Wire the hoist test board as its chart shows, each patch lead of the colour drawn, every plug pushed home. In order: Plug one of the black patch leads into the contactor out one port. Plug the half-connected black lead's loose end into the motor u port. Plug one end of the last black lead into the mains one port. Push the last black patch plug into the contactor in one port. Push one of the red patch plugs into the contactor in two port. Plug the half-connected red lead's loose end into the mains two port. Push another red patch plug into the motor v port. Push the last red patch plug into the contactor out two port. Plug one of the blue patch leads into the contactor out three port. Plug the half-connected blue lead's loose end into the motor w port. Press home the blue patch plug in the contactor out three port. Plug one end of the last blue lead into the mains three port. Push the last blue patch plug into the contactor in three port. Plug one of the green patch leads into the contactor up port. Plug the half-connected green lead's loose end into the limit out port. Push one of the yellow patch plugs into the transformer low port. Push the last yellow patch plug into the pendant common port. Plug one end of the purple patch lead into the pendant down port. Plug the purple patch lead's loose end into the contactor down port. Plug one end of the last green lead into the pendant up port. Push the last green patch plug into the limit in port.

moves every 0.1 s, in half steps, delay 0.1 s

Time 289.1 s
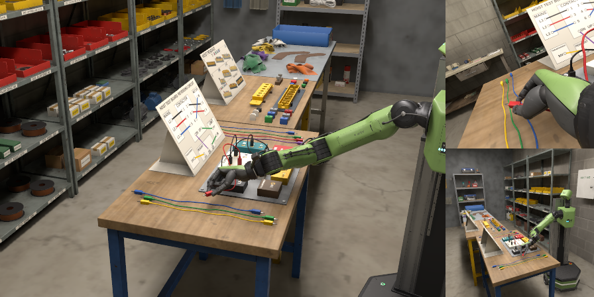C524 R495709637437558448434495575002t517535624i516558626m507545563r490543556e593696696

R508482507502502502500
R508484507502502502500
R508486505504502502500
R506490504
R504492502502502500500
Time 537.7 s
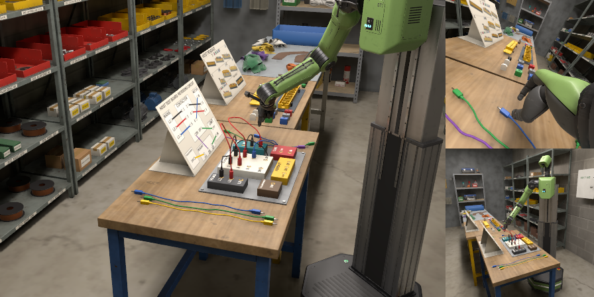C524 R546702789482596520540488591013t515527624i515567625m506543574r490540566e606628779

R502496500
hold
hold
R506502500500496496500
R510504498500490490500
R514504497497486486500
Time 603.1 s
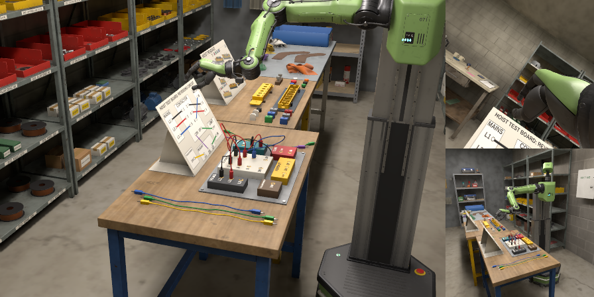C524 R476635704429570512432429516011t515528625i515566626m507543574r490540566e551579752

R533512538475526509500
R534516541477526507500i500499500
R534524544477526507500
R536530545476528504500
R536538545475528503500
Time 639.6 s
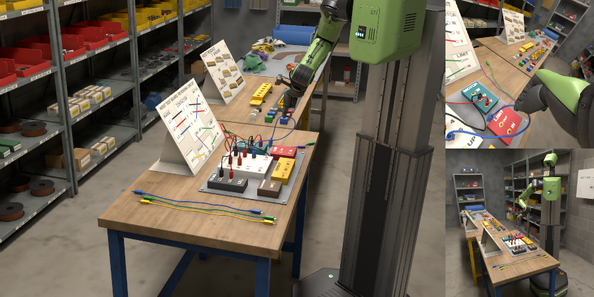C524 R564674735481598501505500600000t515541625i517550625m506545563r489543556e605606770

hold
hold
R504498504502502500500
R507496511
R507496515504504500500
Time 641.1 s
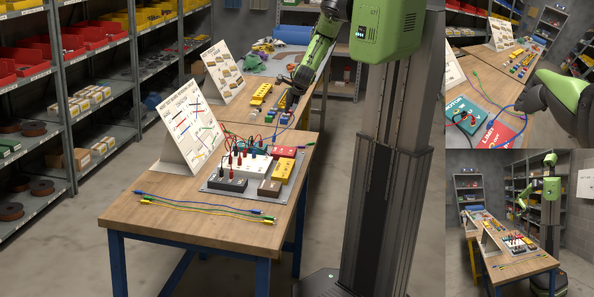C524 R567673747479597515516488598000t515541625i517550625m506545563r489543556e604601772

R502502522508504501500
R500504522508504501500
R498506520508504499500
R494508520508504499500
R490510521508504501500
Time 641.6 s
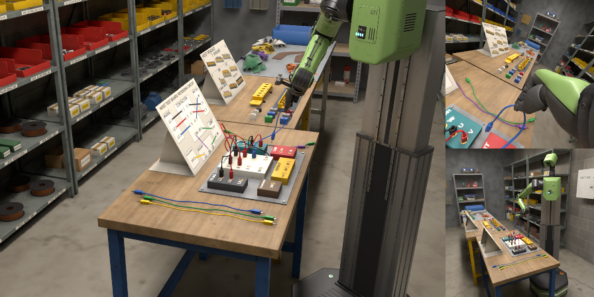C524 R567674753480595524520480596000t515541625i517550625m506545563r489543556e604601772

R488510523510504501500
R486510523510504501500
R484512521508504503500
R482512520508504503500
R484510519508506503500
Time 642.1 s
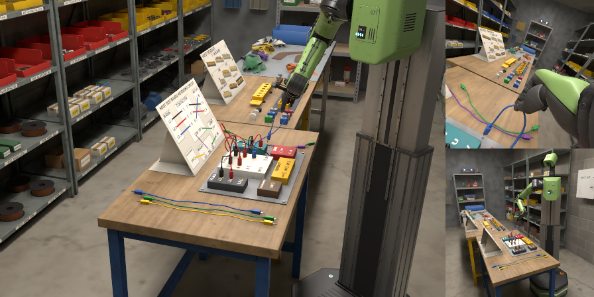C524 R564677759479593532524473593000t515541625i517550625m506545563r489543556e601604771

R484508517508506503500
R484508515508504503500
R484508515506504503500
R485508513506504503500
R487506511506504503500
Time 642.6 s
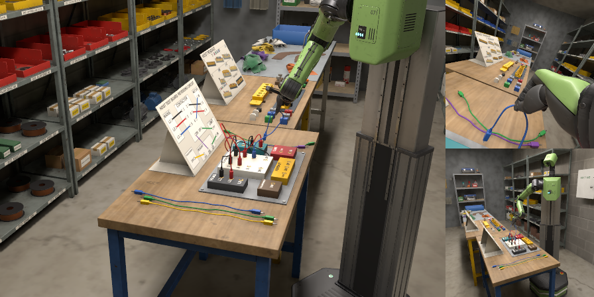C524 R559679763479590538529468590000t515541625i517550625m506545563r489543556e599606770

R489506509
R491504509504502500500
R491504507504502500500
R493502505502502502500
hold
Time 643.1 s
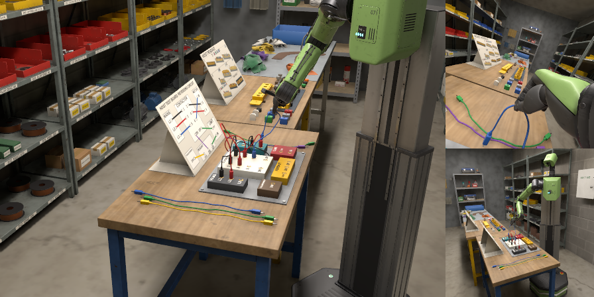C524 R557681766479588542531465588000t515541625i517550625m506545563r489543556e598608769

hold
hold
hold
R498502502502502500500
R498502504
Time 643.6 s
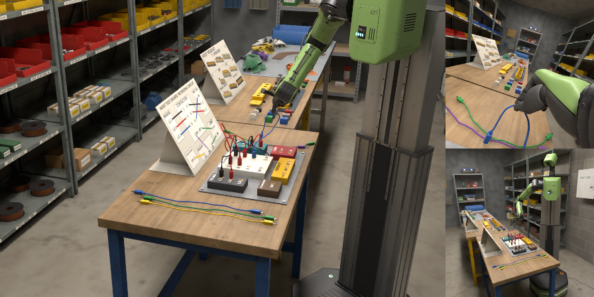C524 R556681766479588542532465588000t515541625i517550625m506545563r489543556e597608768

R497504506502502500500
R497504508502502500500
R497504508504504500500
R497504508504504500500
R495506508504504500500
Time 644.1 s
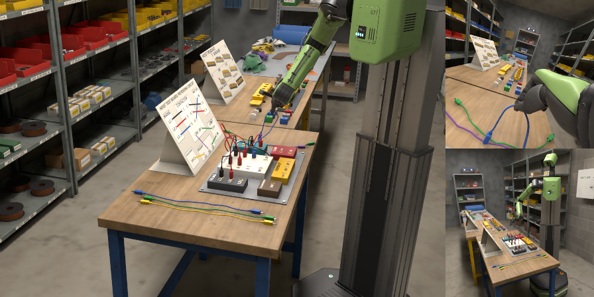C524 R556682768480587545534463586000t515541625i517550625m506545563r489543556e597609768

R495506510504504500500
R497506510504506500500
R499508512504506500500
R497508512504506500500
R497508514504506498500
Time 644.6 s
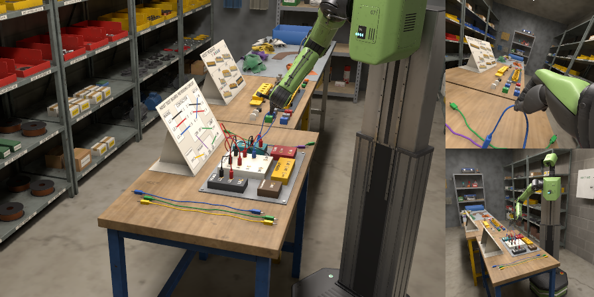C524 R555684771482585549538460583000t515541625i517550625m506545563r489543556e596612766

R499508514506506499500
R498508516506506501500
R498508516506508501500
R500508518506508499500
R502506516506508499500
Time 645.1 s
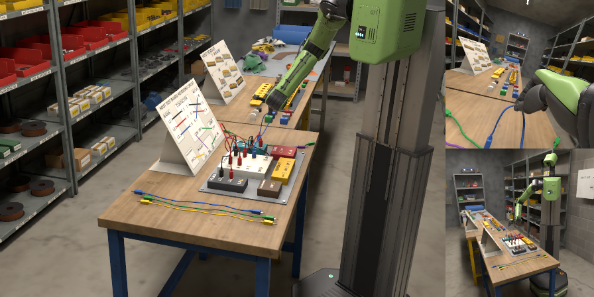C524 R554686775485582555543456578000t515541625i517550625m506545563r489543556e595614764

R502506516506506499500
R502506516506506499500
R504506517506506499500
R504506517506506499500
R506506519506506499500
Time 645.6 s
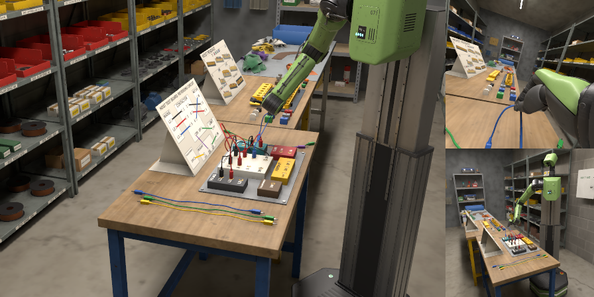C524 R555688779490580560547451573000t515541625i517550625m506545563r489543556e594617762

R506506519504506498500
R508504519504506498500
R508502519504506498500
R510502519504504498500
R510502519504504498500
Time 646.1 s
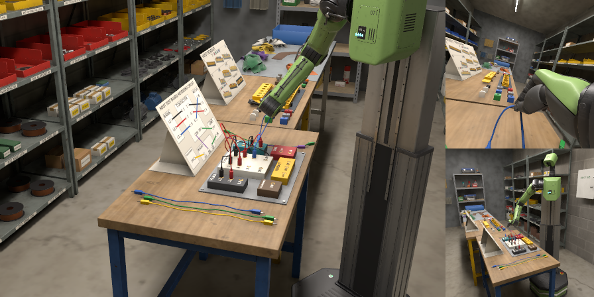C524 R555689781493578563550448569000t515540625i517550625m506545563r489543556e593618760

R510502521504504498500
R508502519504504498500
R510500519504504498500
R510500519t503529489
R510500519504502498500
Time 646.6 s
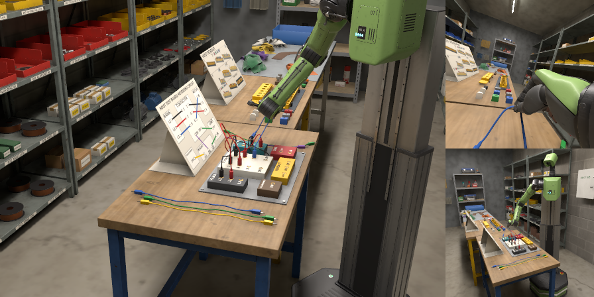C524 R556690783496576565552447567000t515538626i517548624m506545563r489543556e593619759

R510500519
R508500517502502498500t503532487
Rt505534488
hold
Ri503484491
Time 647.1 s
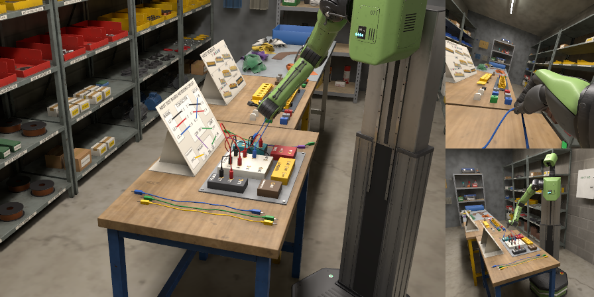C524 R556690784497576565553446566000t510537626i518542622m506545563r489543556e593620759

Rt509534488i504483491
Ri503483491
hold
hold
Ri502489493
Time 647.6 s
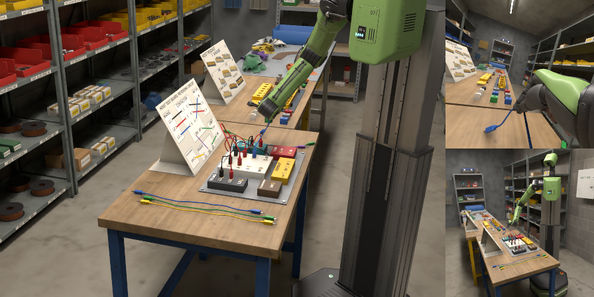C524 R556690784497576565553446565000t507540625i519537620m506545563r489543556e593620759

hold
hold
hold
Ri502490494
hold
hold
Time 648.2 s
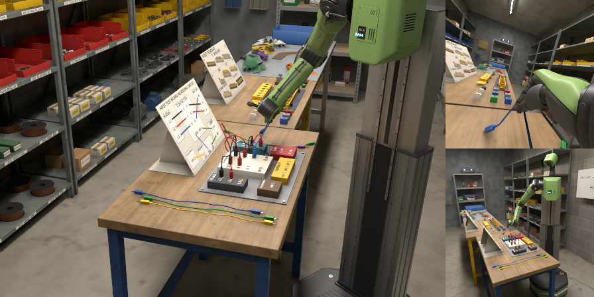C524 R556690784497576565553446565000t507541625i519537620m506545563r489543556e593620759

hold
hold
hold
R500498498498498500500
R499498492496496500500
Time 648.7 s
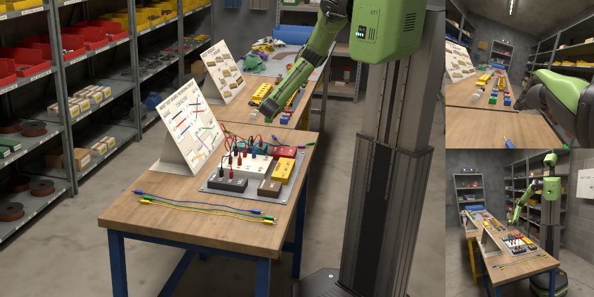C524 R558690786497575566552445565000t507546624i519538621m506546563r489543556e593619760

R499500492t508498501i498512505m500499502r501500502
R502502496496496502500t507496500i498513505m500498505r501498505
R504504498494496501500i499512505m500498508r501498507
R504504496494496501500m500498508r500498506
R504506496496496500500r500499505
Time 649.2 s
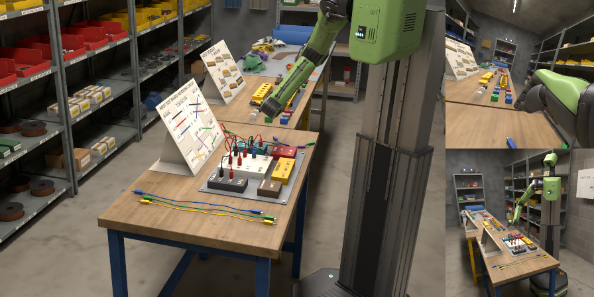C524 R558691784494578563550448569000t508545623i519542622m506544569r490541561e595618761

R505508494494496499500t506501499i500505502m500500501r500500501
R505510494494496501500m500500498r500501499
R505510494494496501500r500500497
R502510496492496501500t505500500i501506502m500500498r500500498
R503512494492496501500m500501498r500500498
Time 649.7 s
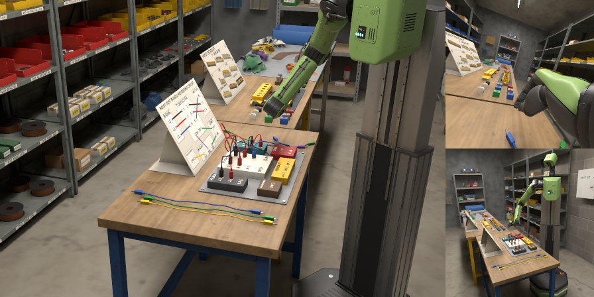C524 R559693783492581558548452574000t508545622i519542622m506543570r490541562e596617762

R501514492492496503500i501506503
R499516492490496503500t504499500
R497518492490496503500
R497518492490496503500
R499520492490498503500i501505502
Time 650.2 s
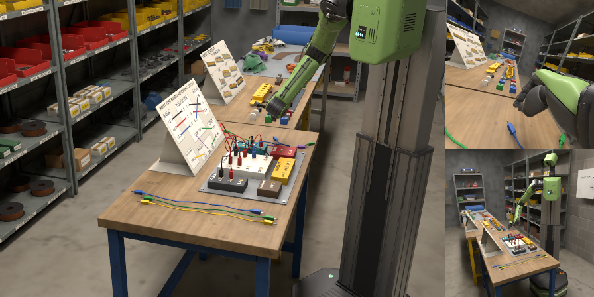C524 R558697781487585551546459579000t509546621i520544623m506544568r490541561e598617762

R501522492492498501500t503499501
R503524494492500501500
R503524494492500503500
R504524496492500503500t502498501
R504524496492500501500i500504502
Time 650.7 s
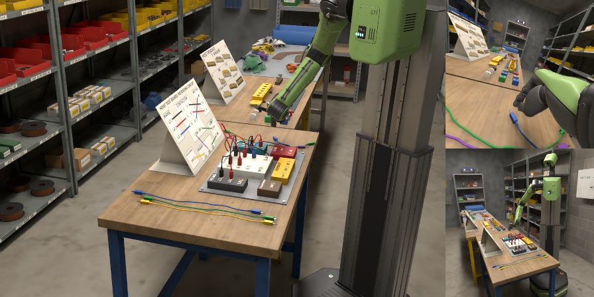C524 R558703779485588544546466582000t509546621i521546624m506544568r490541561e599619760

R504524496494502501500
R504522496494502501500m500499501r500500501
R504520498t502497500i501504501
R502518496496500502500
R502516496496502502500t502498500
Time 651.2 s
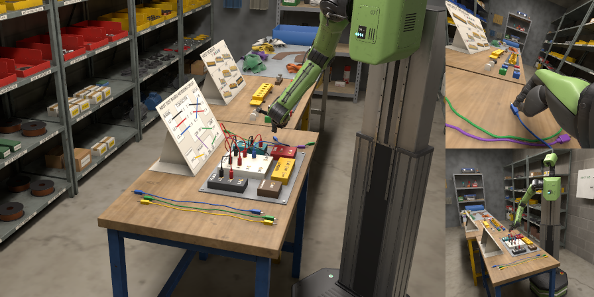C524 R559709779485590540547471583000t509546621i521545624m506543569r490541562e600621758

R502516496496502502500i501505502m500500499r500500499
R502514498
R504510498498500500500
R502508498498500502500
R502506498498500502500
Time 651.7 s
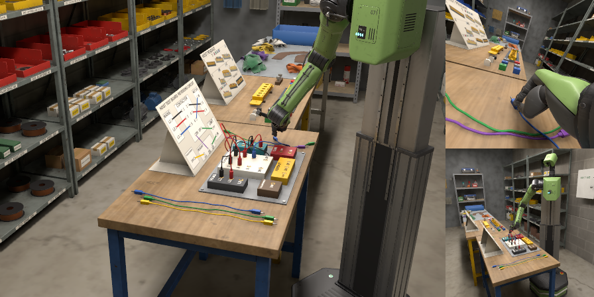C524 R560713778484591537548474584000t510545621i521549625m506543568r490541561e600622757

Rt502495501i500504501m500500501r500500501
Rt501486502i498512502m500500504r500500504
R500500500t501481502i498518502m500500506r500499505
Rt501485501i497517501
Rt502493501i498515501
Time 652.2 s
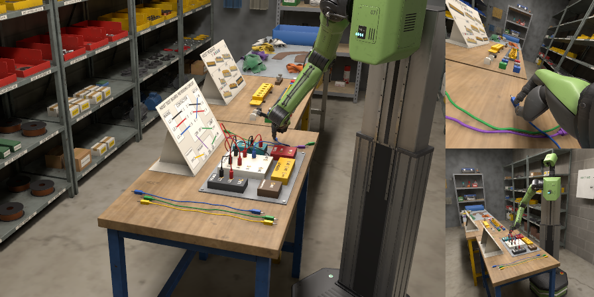C524 R560714778484592537548475584006t511530623i520559628m506543573r490540565e600623756

Ri498509499
Ri499501498
Rt501501501i498498498
Ri498497499
Ri499499500
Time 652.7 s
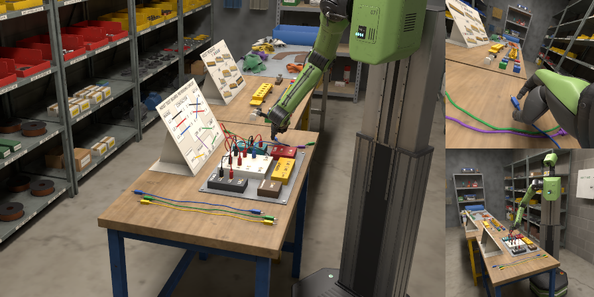C524 R560714778484592537548475584014t513526624i516567626m506543574r490540566e600623756

R500498498t501501500
R502496496i499500500
R502492496500500498500
R502490496
R503490494500498498500
R503488494t501500500
